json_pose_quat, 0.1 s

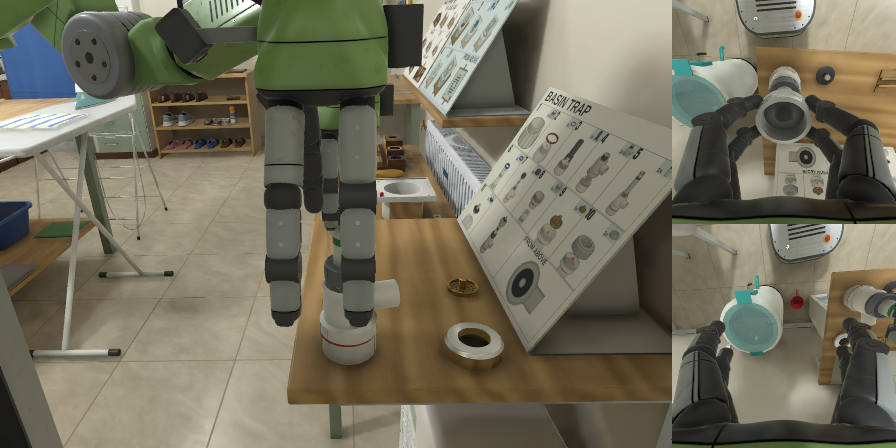R 364 -187 265, 0 0 -100, 14 99 0, 126, tips 18 -74 147, 18 74 147, -18 74 147, -18 -74 147. L 396 34 196, -1 -1 -100, 9 100 -1, 44, tips 20 30 145, 18 -31 146, -18 -28 145, -18 28 145. Base. Camera 348 -464 394, 6 91 -40, 100 -8 -3
{"right": {"position": [0.364, -0.187, 0.265], "rotation": [0.000, -0.068, -0.998, 0.000], "gripper": 0.126, "thumb": [0.018, -0.074, 0.147], "index": [0.018, 0.074, 0.147], "middle": [-0.018, 0.074, 0.147], "ring": [-0.018, -0.074, 0.147]}, "left": {"position": [0.396, 0.034, 0.196], "rotation": [0.005, -0.044, -0.999, 0.005], "gripper": 0.044, "thumb": [0.020, 0.030, 0.145], "index": [0.018, -0.031, 0.146], "middle": [-0.018, -0.028, 0.145], "ring": [-0.018, 0.028, 0.145]}, "base": [0.000, 0.000, 0.000]}

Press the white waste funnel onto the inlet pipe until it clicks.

{"left": {"position": [0.396, 0.034, 0.194], "gripper": 0.046, "thumb": [0.019, 0.030, 0.145], "index": [0.018, -0.032, 0.146], "middle": [-0.018, -0.029, 0.145], "ring": [-0.018, 0.029, 0.145]}}
